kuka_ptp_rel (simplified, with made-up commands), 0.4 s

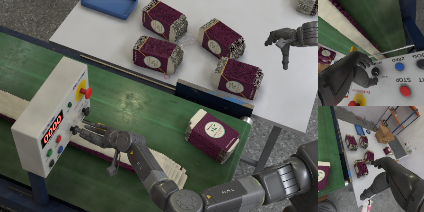R joints 128 18 -85 96 -91 95 -102, 436 6 1227, 0 0 -100, 100 0 0, 96, tips 15 -12 123, 21 106 124, 4 106 125, -13 107 122, -28 104 102. L joints 28 101 -38 93 58 -30 -100, 466 707 1056, 71 70 0, -28 28 92, 44, tips 15 -17 125, 21 -76 126, 4 -75 125, -12 -76 122, -27 -77 109. Torso joints 288. Camera -478 920 2491, 53 -28 -80, -38 -92 7

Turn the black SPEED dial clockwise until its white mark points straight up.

R: PTP_REL {A1 -0.01, A2 0.09, A3 0.01, A4 0.07, A5 0.00, A6 -0.01, A7 -0.01}
L: PTP_REL {A1 -0.56, A2 -3.25, A3 3.32, A4 -3.74, A5 2.22, A6 -1.49, A7 -5.66}
L: GRIP(28.1)
L: SET_thumb({thumb_x 0.1, thumb_y -5.7, thumb_z 0.0})
L: SET_index({index_x 0.0, index_y 8.5, index_z 0.0})
L: SET_middle({middle_x 0.0, middle_y 6.2, middle_z 0.0})
L: SET_ring({ring_x 0.0, ring_y 6.0, ring_z 0.0})
L: SET_little({little_x -0.1, little_y 6.2, little_z 0.0})
